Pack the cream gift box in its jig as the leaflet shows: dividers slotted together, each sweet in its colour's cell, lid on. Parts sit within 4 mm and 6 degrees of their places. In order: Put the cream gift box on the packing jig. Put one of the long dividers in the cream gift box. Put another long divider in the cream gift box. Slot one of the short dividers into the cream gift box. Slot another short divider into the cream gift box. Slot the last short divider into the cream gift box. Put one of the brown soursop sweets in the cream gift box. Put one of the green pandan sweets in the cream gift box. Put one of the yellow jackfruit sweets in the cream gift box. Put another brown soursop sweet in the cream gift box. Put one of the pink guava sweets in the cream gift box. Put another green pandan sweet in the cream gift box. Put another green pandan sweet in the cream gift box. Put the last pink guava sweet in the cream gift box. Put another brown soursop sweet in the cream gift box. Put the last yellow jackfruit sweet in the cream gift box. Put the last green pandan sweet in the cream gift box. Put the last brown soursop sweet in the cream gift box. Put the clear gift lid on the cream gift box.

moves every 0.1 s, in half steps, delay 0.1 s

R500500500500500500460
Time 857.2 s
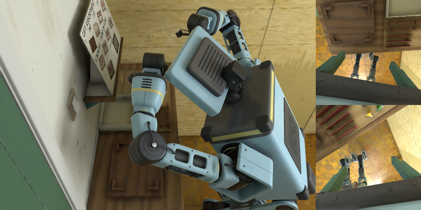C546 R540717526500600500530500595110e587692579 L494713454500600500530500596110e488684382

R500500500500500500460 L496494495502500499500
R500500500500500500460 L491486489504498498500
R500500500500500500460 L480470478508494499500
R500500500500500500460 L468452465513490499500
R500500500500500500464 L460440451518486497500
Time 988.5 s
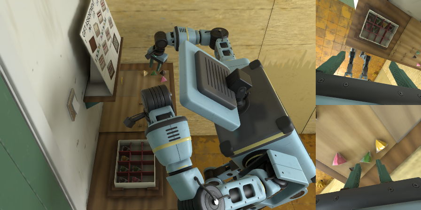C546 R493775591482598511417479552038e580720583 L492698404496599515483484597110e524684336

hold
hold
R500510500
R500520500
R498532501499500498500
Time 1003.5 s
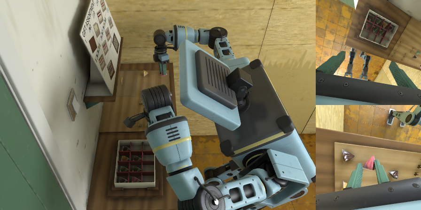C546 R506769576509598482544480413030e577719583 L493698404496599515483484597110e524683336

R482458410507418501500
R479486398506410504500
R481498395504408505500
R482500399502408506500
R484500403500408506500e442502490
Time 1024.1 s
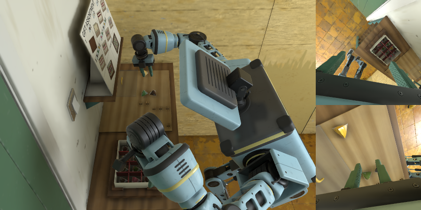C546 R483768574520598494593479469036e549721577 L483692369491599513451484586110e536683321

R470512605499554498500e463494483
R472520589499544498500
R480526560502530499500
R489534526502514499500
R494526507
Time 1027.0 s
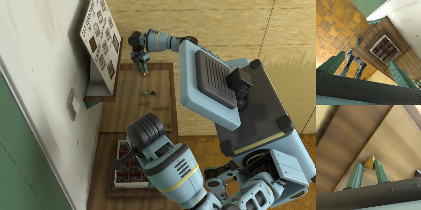C546 R478780594517598487574478437030e539723572 L483692369491599513451484586110e536683321

R510416468503474501500
R520428433503452501500
R527458409501440502500
R528486395499436503500e537496517
R526500385499432503500e526498511
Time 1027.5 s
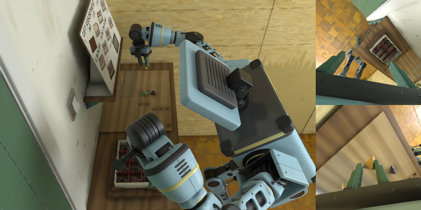C546 R482763579519598495592481467030e548720577 L483692369491599513451484586110e536683321

R523502378499426503500e510498504
R519502373499422503500e495498498
R514500373497418503500
R510500372497414503500
R506500372497414503500
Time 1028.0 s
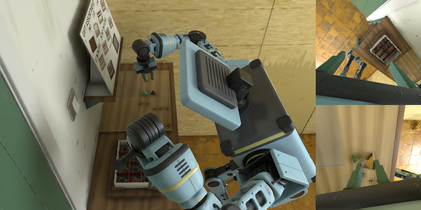C546 R487763546514599507592484536030e546719576 L483692369491599513451484586110e536683321

R502500369497412503500
R500500368494410502500e435496464
R496500370494410502500e429490454
R494500370494410502500
R493500369494410500500
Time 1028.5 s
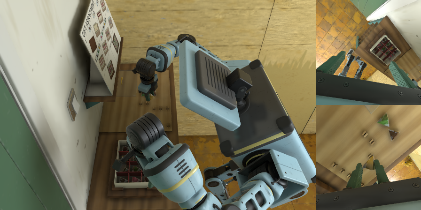C546 R487763511503599511536489593030e528718565 L483691369491599513451484586110e536683321

R493500369493410499500
R491498369493410499500e425498418
R491498369496412500500e432492414
R494498370496416500500
R494498370495418498500
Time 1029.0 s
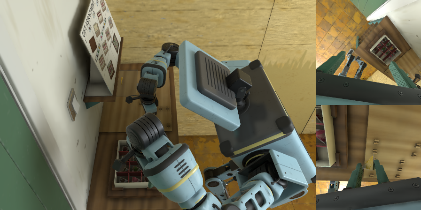C546 R484762476497600506454493589030e508718542 L483691369491599513451484586110e536682321

R497504372496420495500
R496498370497422497500e457496390
R498498371497426497500e465492385
R499498373497430497500
R500508381499436498500
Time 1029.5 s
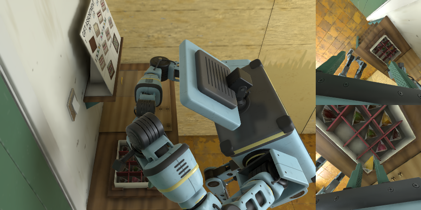C546 R484762440499600501407499536030e498718511 L483692369491599513451484586110e536683321

R503522393499444498500
R502532432499464498500
R500534474498484501500
R499524498498496501500
R499510503
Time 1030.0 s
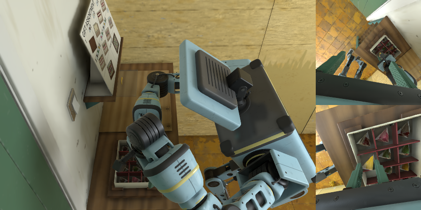C546 R484769421500600500400500501030e497722497 L483692369491599513451484586110e536683321

R498502501
hold
hold
R499504503
R498508501
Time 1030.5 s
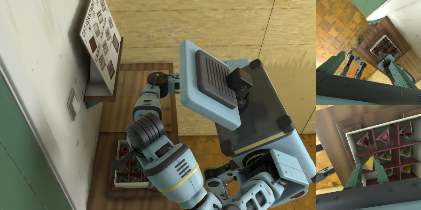C546 R484769421500600500400500501030e497722497 L483692369491599513451484586110e536683321

R500510500
R504510500
R504510500
R502510499
R500512500
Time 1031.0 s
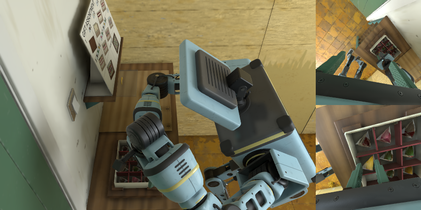C546 R485772422500600500400500501030e497724497 L483692369491599513451484586110e536683321

R500512500e500498504
R500512500
R500510500
R500510500
R497512499
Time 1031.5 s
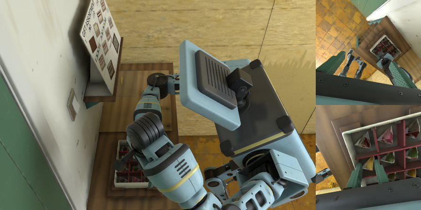C546 R485775422500600500400500501030e497724497 L483692369491599513451484586110e536683321

R497512499
R500510500500500500510
hold
R498502501500500500494
R500498500
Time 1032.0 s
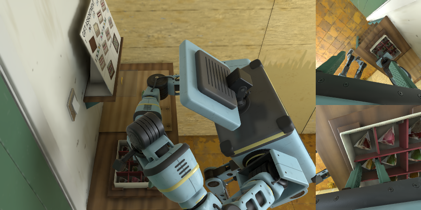C546 R484777421500600500400500501034e497725497 L483692369491599513451484586110e536683321

R503494501500500500488
R503492501
R504496500
hold
hold
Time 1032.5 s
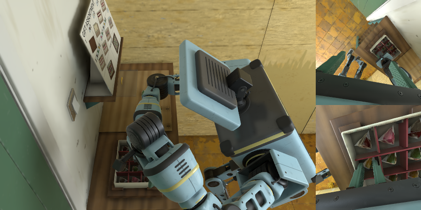C546 R485776422501600500400501501022e497725497 L483692369491599513451484586110e536683321

R500498500
R500490500
R500478500
R500458500
R500442506500500500503
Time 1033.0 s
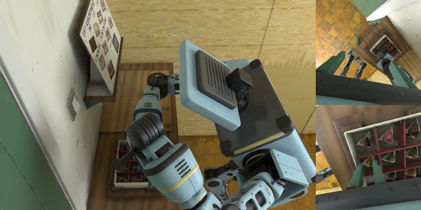C546 R485771422500600500400500501022e497723497 L483692369491599513451484586110e536683321

R499436535501500502500
R497442571502500504500
R494468600500500504500e508484598
R494496617500500504500e516496612
R494510622500500504500e526506615
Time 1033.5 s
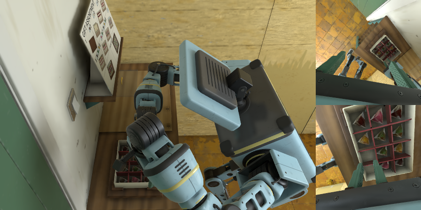C546 R484760442497600500400497501025e499717516 L483692369491599513451484586110e536683321

R495512623500502506504e536512617
R495512623500502506500e544508612
R495512623502500506500
R493508624502500506500
R493510624500500506500
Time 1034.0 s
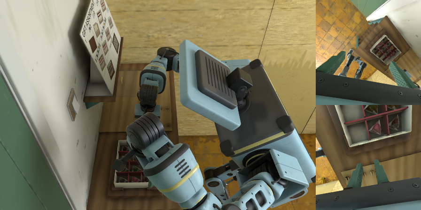C546 R483763475491600500400491502029e512720547 L483692369491599513451484586110e536683321

R492510622500500506500
R494512622502500506504
R495510623502502506500e589498578
R495510623500502506504
R493510624500500506500
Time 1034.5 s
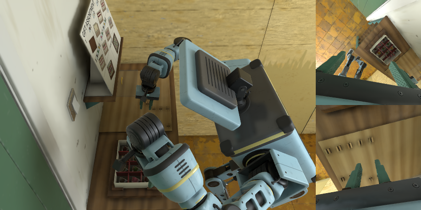C546 R481766509485599500401485502035e535721570 L483692369491599513451484586110e536683321

R493512624500500506500
R493510624
R494510622500500504500
R496518610500500506500
R496528595502502506503
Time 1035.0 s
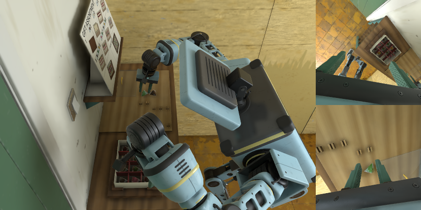C546 R479769541480598500402480502035e556722580 L483692369491599513451484586110e536683321

R498534557
R498532520
R499520503
hold
hold
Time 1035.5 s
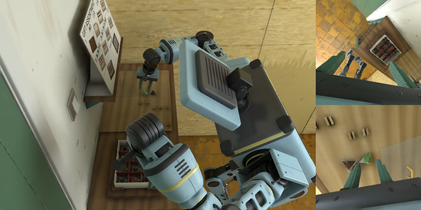C546 R479775549479598501402479502038e560722581 L483692369491599513451484586110e536683321

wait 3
R500508500
R499520498498502501500
R497534499
R498540501500502500500
R500532500
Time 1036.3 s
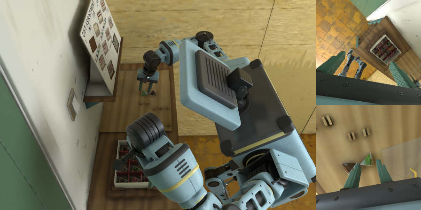C546 R479781549479598501402479503038e560723581 L483692369491599513451484586110e536683321

R500520500
R500510500
hold
R500502500500500500488
hold
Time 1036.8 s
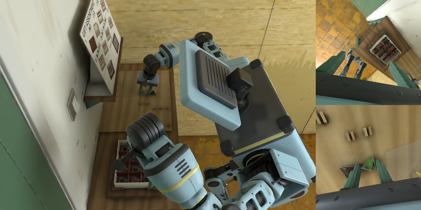C546 R479784549479598501402479504037e560724581 L483692369491599513451484586110e536683321

hold
hold
R500502500499500498495
hold
hold
R500490500
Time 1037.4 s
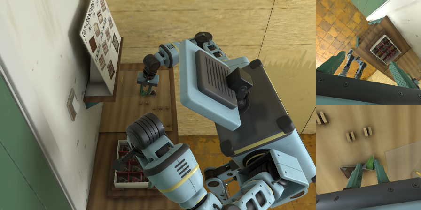C546 R479784548479598501402479504030e559724580 L483692369491599513451484586110e536683321

R500472500
R500442500
R500420496
R502418469
R505430433500500496500e460486488 Le502500499
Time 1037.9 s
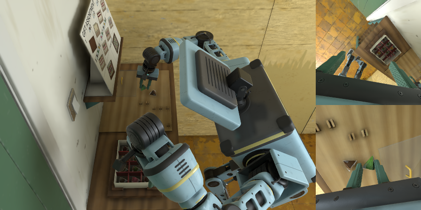C546 R479769546479598500402479504030e558722580 L483692369491599513451484586110e536683321

R505458403500500494500
R504482384500498494500
R505498377499498492500
R505500377499498492500e412496454
R507498376500500494500
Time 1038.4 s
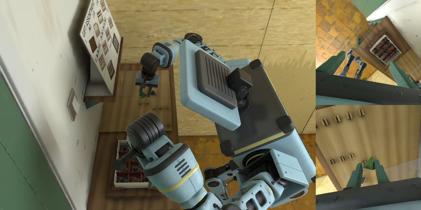C546 R480763516486599500401486503030e539721572 L483692369491599513451484586110e536683321

R507498376500500494500
R507500376499498492500
R504498375499498492500e412498417
R505498377500498494500e418494411
R505498377500498494500e426492405
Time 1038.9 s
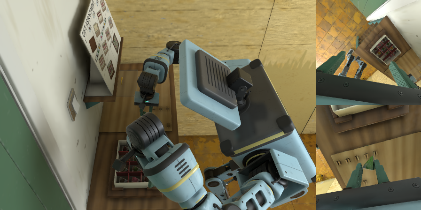C546 R482763482492600500400492502030e515720552 L483692369491599513451484586110e536683321

R507498376499498492500e434492398
R507498376500500494500
R507500376500500494500
R506500378498498494500
R504510390498498496500
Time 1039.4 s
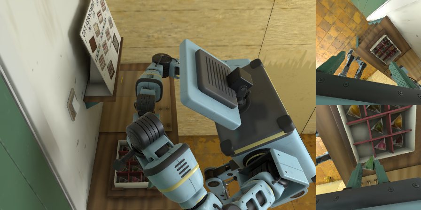C546 R484762448499600500400499501030e500719522 L483692369491599513451484586110e536682321

R505522407498500496500e481506417
R503532445
R499532481
R497518499
R501508502
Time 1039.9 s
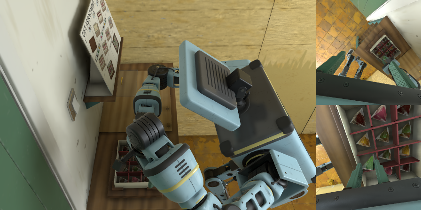C546 R484769435501600500400501501030e498722510 L483691369491599513451484586110e536683321

hold
hold
hold
R498504501
R498510501
R501512502
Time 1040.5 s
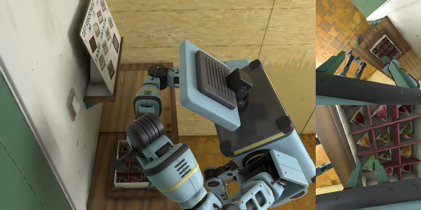C546 R484770435500600500400500501030e498723510 L483692369491599513451484586110e536683321

R504510500
R504510498
R502510499
R500510500
R500512500
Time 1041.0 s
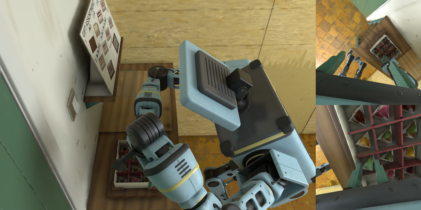C546 R485773435500600500400500501030e498724511 L483692369491599513451484586110e536683321

R500512500
R498512501
R498510501
R498510501
R500512500
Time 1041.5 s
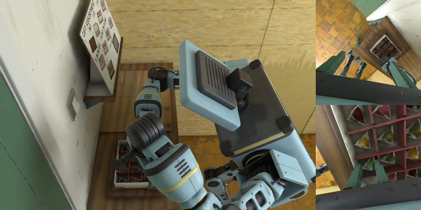C546 R484776435500600500400500501030e498726511 L483692369491599513451484586110e536683321

R500510500500500500510
hold
R500500500500500500494
R500494500
R502490499500500500488
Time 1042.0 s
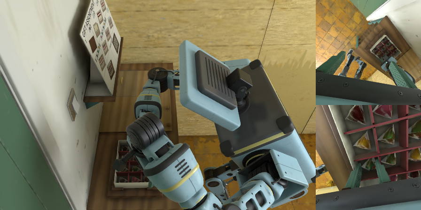C546 R485777435501600500400501501028e498727511 L483692369491599513451484586110e536683321

hold
R504498500
hold
hold
hold
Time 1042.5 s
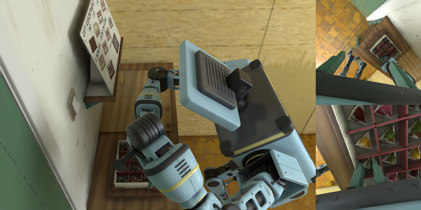C546 R485776435501600500400501501022e498726511 L483692369491599513451484586110e536683321

R500490500
R500478500
R500456500
R500440504500504500503e500462500
R500436532501528502500e505458528
R502442566500556504500
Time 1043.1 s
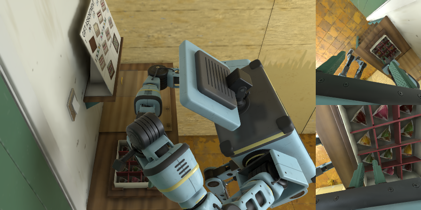C546 R485765436500600500400500505025e498719513 L483691369491599513451484586110e536683321

R502470599502574506500
R501498617502580506500
R501510618504584505500
R503512616503586503504e543500593
R503512611505586502500e546496585
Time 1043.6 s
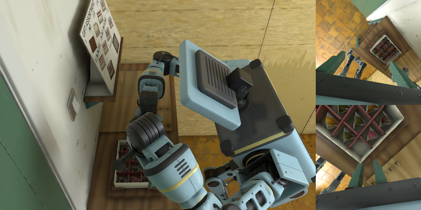C546 R486761464496600504428494569025e507718539 L483692369491599513451484586110e536683321

R504510609505586502500
R505510606507586501500
R505512606507586501500
R506510604506586500500
R506508604506586500504
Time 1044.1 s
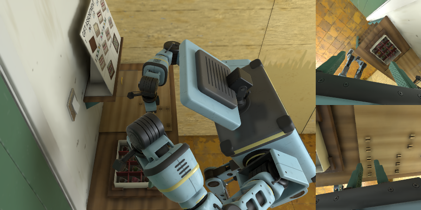C546 R487764494499599511500489599029e521719558 L483692369491599513451484586110e536683321

R507508605507586497500e559496554
R505510606507586495500
R506510608505586496500
R507512612505584496503
R507510616504584494500
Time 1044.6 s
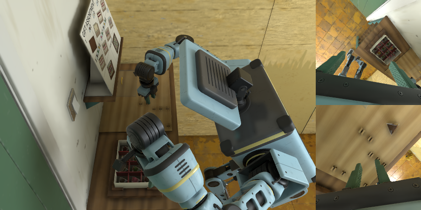C546 R489766523513599512572483568036e537720571 L483692369491599513451484586110e536683321

R506512614504580494500
R505522600502568495500
R504532578503552497500
R501534545501530497500
R500528515500510500500
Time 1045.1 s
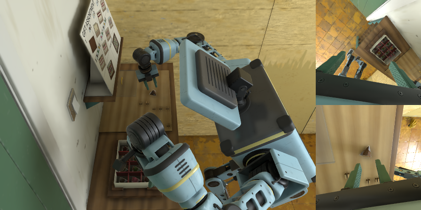C546 R490772549522597503597477512036e549722577 L483692369491599513451484586110e536683321

R500516500
hold
R500502500
hold
hold
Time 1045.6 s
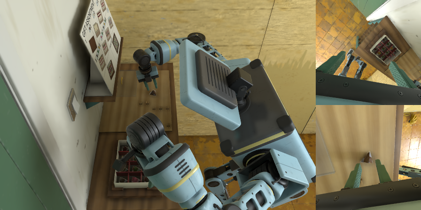C546 R490775549522597503597478511036e549722577 L483692369491599513451484586110e536683321

hold
R499508498502502499500
R500520500502504499500
R500532500
R500538500500502500500
R500534500
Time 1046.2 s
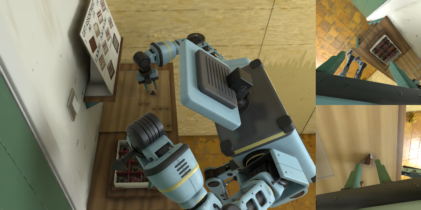C546 R490780549523597503597477509036e548724577 L483692369491599513451484586110e536683321

R500522500
hold
hold
R500502500500500500490
hold
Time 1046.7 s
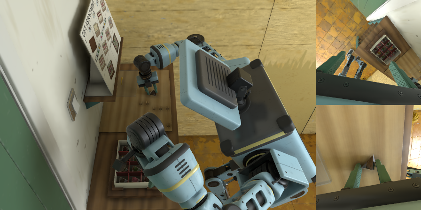C546 R490784549522597503597477509035e548725577 L483692369491599513451484586110e536683321

hold
hold
R502502499500500500495
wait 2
R500490500
R500472500
R500442500e501480502
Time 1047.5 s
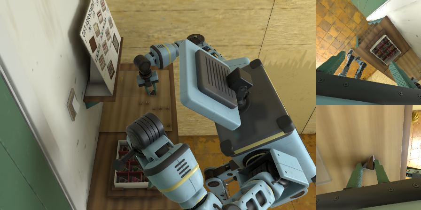C546 R490782549522597503597477509030e549724577 L483692369491599513451484586110e536683321

R500422494500494500500
R497416467499464503500
R496428432500430504500
R493456405500412504500
R492484391498408505500
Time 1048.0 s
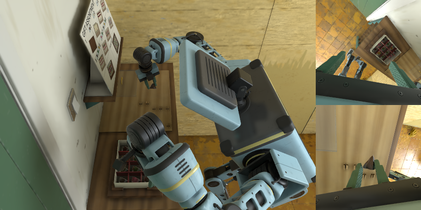C546 R489763536516598511585480549030e542720574 L483692369491599513451484586110e536683321

R490498392495406504500e443490467
R491500395493408503500
R492498397493408503500
R492498397493408503500
R493498399492408501500
